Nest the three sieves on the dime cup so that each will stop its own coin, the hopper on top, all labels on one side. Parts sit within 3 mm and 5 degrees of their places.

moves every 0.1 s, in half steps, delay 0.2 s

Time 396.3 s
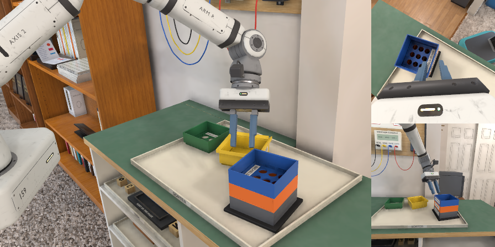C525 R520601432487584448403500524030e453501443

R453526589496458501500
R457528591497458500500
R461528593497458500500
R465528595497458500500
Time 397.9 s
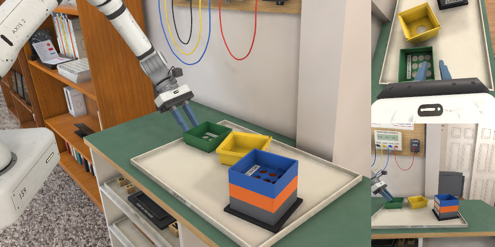C525 R493617496543578454427500432030e429497483

R505516494
R512532486
R514538485
R512534486
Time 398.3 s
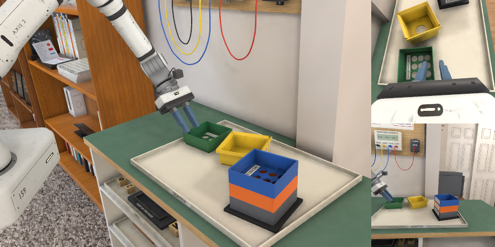C525 R494620495543578454427500432030e429497483

R507530490
R507524492
R503514498
hold
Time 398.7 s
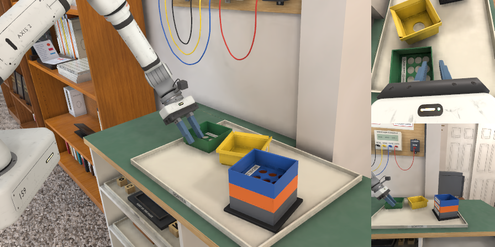C525 R496627492543578454427500432030e433502483

hold
hold
R502500499500498500470
hold
hold
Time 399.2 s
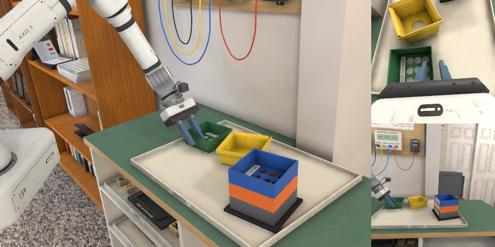C525 R497628492543578454427500432030e434504484

hold
hold
hold
R499494498
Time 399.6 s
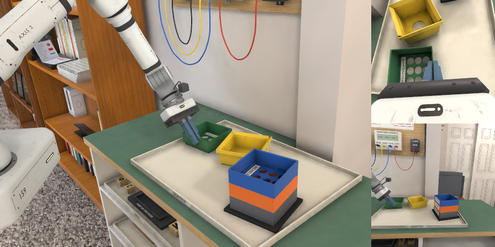C525 R497628492543578455428500431003e434504484

R500470497
R504440492499496498500
R511420475499488498500
R520414456500478500500
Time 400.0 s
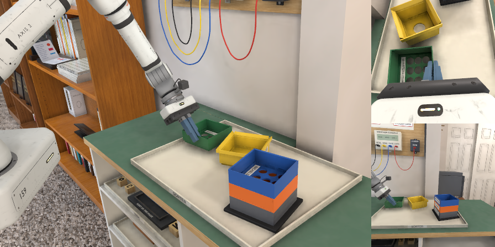C525 R497624492544578455428500431002e433502483

R528420437501470502500
R534432425498464501500
R540448419500460503500
R542458415499458506500
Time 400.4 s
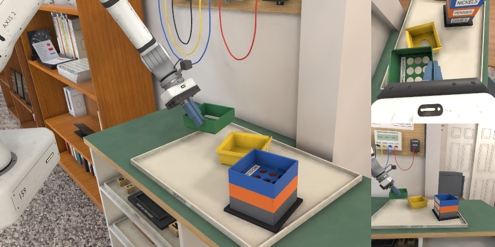C525 R501609484550578462439500421002e429488471

R545464412499456506500
R545470412501454504500
R546476414502454506500
R548480413502452506500
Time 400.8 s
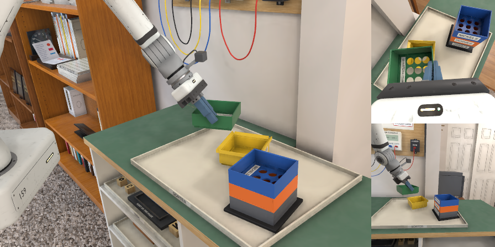C525 R511599464557580480470498405002e427478453

R553484414502450503500
R552488412503448500500
R553488414503446498500
R554490415502446493500
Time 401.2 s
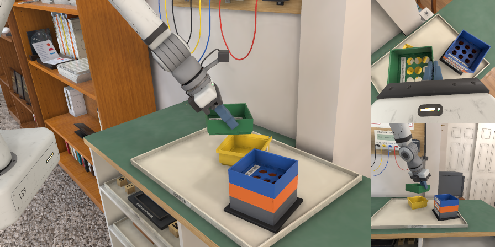C525 R522595446557582503506499400002e429475437

R556492417503446490500
R554498418504444492500
R554502418504444492500
R549506422502446493500
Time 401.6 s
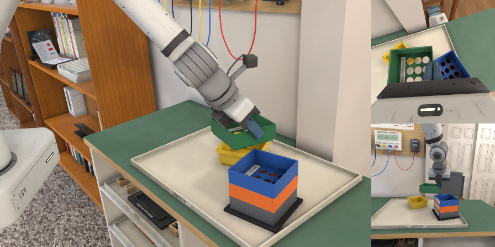C525 R533594428554580527544500410002e435479421

R538510437502456496500
R526512454502468499500
R512508476500482500500
R504502492
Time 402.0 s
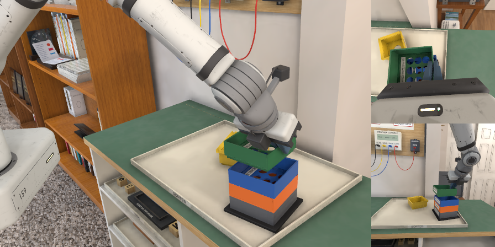C525 R543596413543577546573500432002e445491406

hold
hold
hold
hold
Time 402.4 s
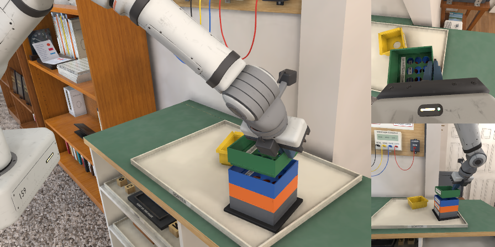C525 R544596411541577548577500436002e448495404

R498504501499502506500
R498510501501502512500
R498514501501504514500
R497514500499504513500
R496510501
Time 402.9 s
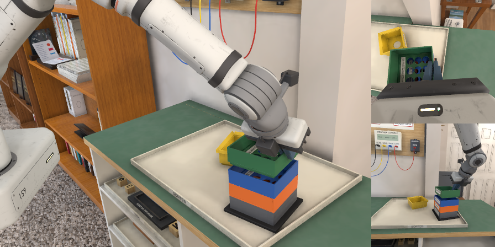C525 R544597411538579548576503435002e449496404

R498508501
R506506501
R511502502
R508500501500500497500
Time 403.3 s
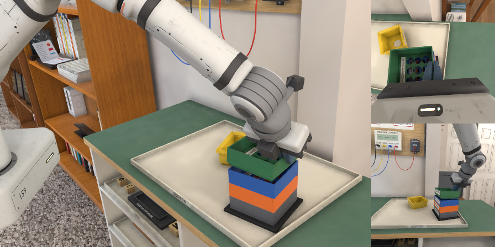C525 R543600411535581547575507434002e450498404

R503502500501500492500
R497506500501500487500
R497508500501500487500
R497506500
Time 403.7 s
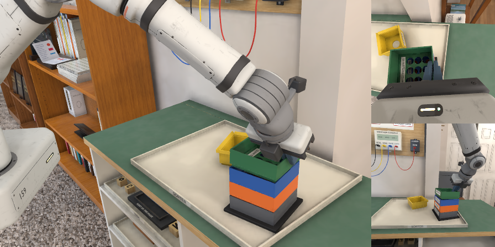C525 R545601412536580548575505434002e451499404

R497502500500500497500
R497502500
hold
R497502500
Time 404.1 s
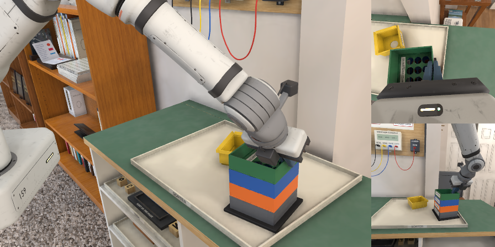C525 R544602412541578548575501434002e450498403

hold
hold
R498502501502500499528
hold
hold
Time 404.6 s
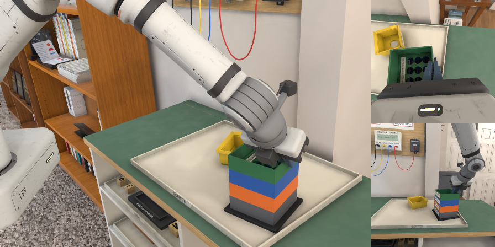C525 R544602412541578548575500434002e450497403

hold
hold
hold
hold
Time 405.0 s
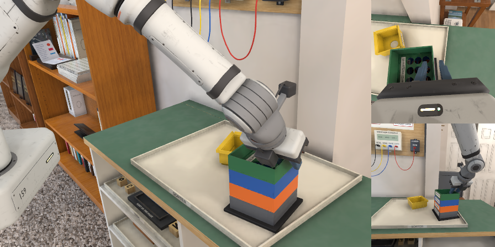C525 R544602412541577548575501434031e450498403

hold
R495470496498500501500
R493442498496498505500
R507434522490490507500
R525450554484482512500
R541484576477480517500
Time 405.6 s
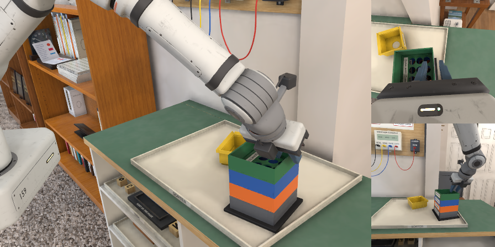C525 R543596411540578547576501435030e447494404

R546516583475480516500
R542548578478480514500
R537564567481484511500
R526564545486490508500
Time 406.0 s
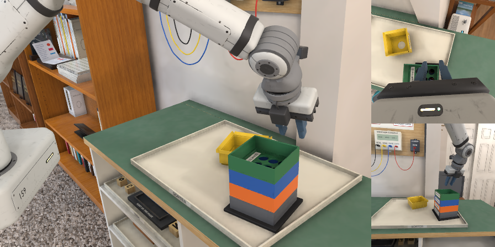C525 R550592425526588540584500445030e452498414

R515552527491494504500
R505530511
R501510504500498500500
hold
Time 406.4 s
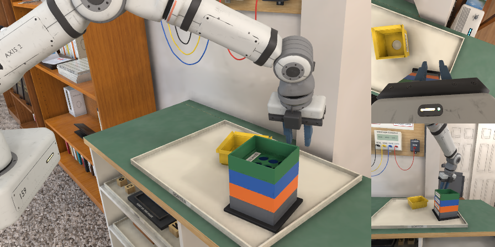C525 R556604436517593532588500453030e461511421

hold
hold
R481504524503500498500
R461510548508500497500
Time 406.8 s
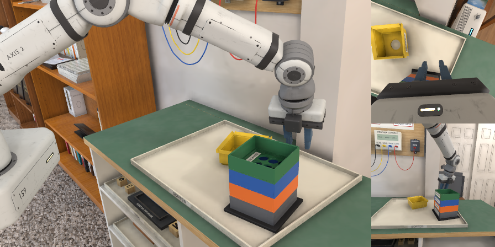C525 R556606436516593532589500454030e462512421

R443512571511500495500
R436514579512500493500
R431516585514500492500
R431516588514500492500
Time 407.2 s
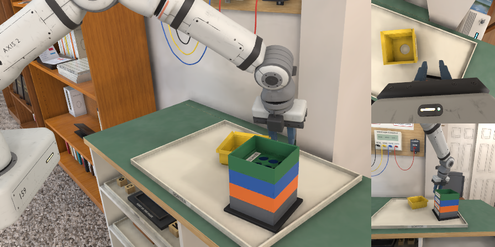C525 R547608447519591537589500454030e458506425

R431516588512500493500
R431516585511500495500
R433516584511500495500
R435514580511500495500
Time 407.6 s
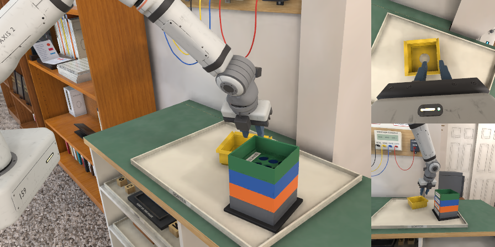C525 R533612465524586545588500453030e452497432

R445512567509500496500
R459508550508500497500
R480504527
hold
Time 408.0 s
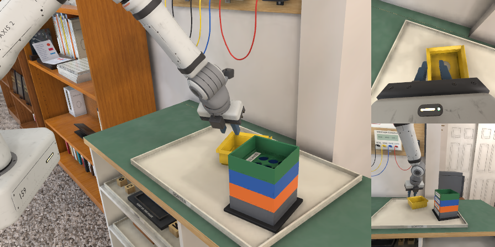C525 R520615481527582550588500453030e448493439

R498500501
hold
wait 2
R505520506
R507540512502498499500
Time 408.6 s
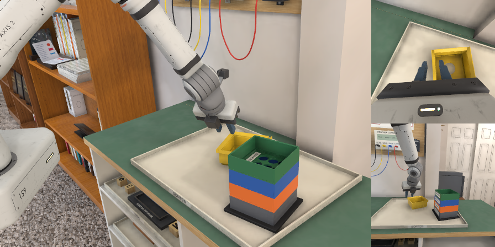C525 R518615483527581552588500453030e447492441

R509550516
R509544513
R505536511
R506528508
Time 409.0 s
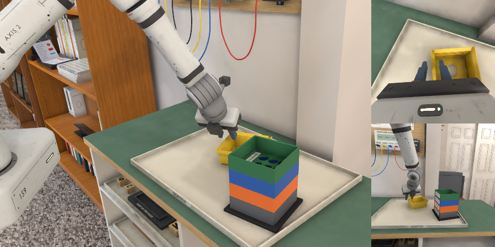C525 R519622485527581552589500454030e451497443

R502516503
hold
R500500500
hold
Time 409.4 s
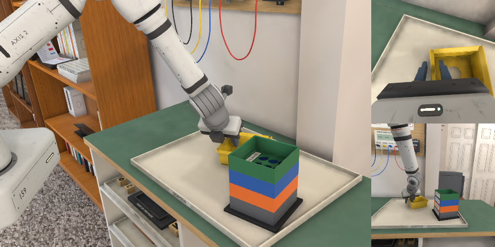C525 R521628487527581552589500454030e454502444

hold
hold
R500498500500500500470
hold
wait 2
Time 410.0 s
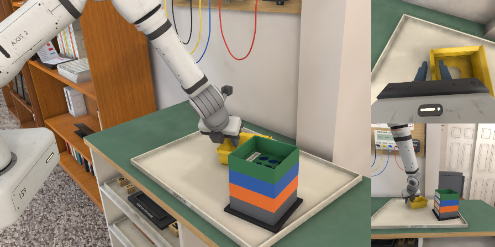C525 R521628487527581552589500454030e454503444

hold
hold
R500494500
R500468500502504499500
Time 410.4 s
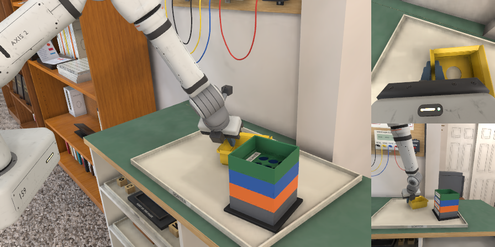C525 R521628487527581552589500454009e454502444

R502436499500508497500
R508408494501520494500
R516396491502532496500
R524400485502546496500
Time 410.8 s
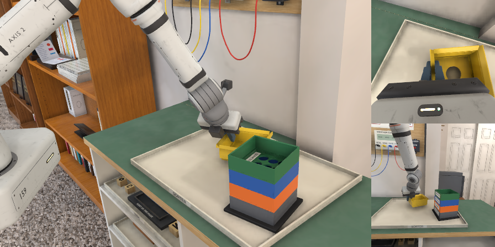C525 R521621487529580552587499451009e451498444

R531414478502554496500
R533432474503558498500
R535446470503560498500
R535458467502560499500
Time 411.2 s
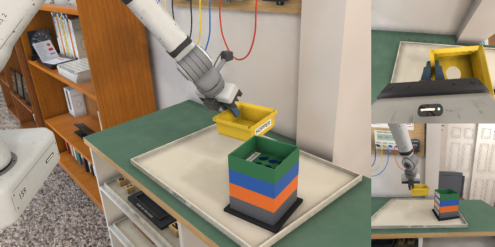C525 R526601483546578541568498427009e439485443

R534464462502560499500
R535468460502560499500
R534472455500560500500
R533478451500560500500
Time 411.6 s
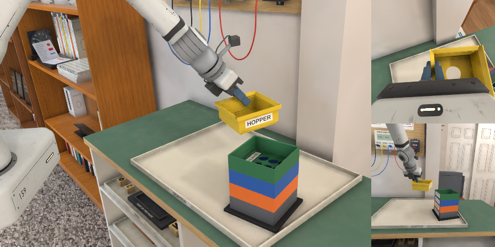C525 R533592476560577519531499405009e434481445

R531480448501560502500
R529482444501560502500
R526484444501560502500
R522488442501560502500
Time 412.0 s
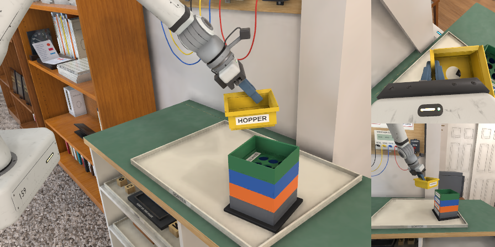C525 R540587466563578492487500401009e435482447

R519490439501560502500
R514492435501560502500
R513494433501560502500
R510496433501560502500
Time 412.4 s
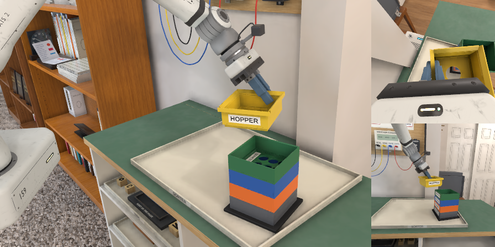C525 R545585454552579468446501416009e440487448

R506496434501560502500
R500496433501560502500
R497498432501560502500
R495500432501560502500
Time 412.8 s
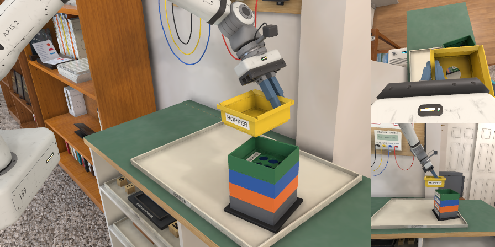C525 R547584440533580449415501447009e447494447

R493502433501560502500
R487502435501560502500
R484504437500560500500
R481504437500560500500
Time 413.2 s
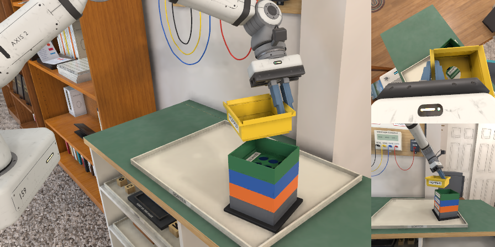C525 R546584426507581442401501489009e456504443

R479506441500560500500
R476508443501558502500
R475510449501556502500
R478512459500548500500
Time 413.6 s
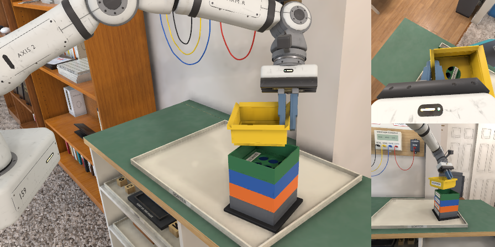C525 R542585413481581445406501533009e463516435

R483512470498536501500
R489506485498520501500
R495502494
hold
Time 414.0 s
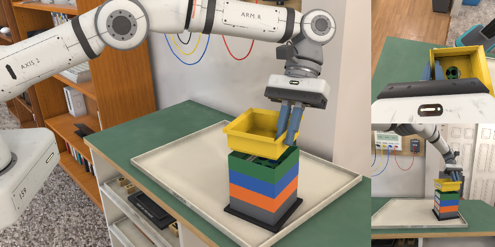C525 R538587404463581454422500563009e467526428

hold
hold
R498502501504500502500
R500506503510500503500
R500510503514500505500
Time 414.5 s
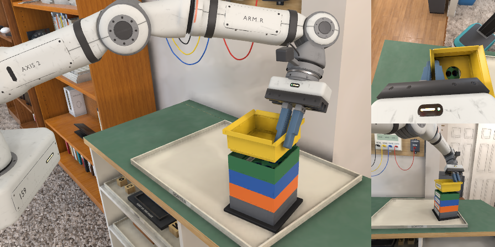C525 R538588403462581455424500565009e468527428

R500512503514500505500
R498512501511500505500
R497510500507500502500
R499510498
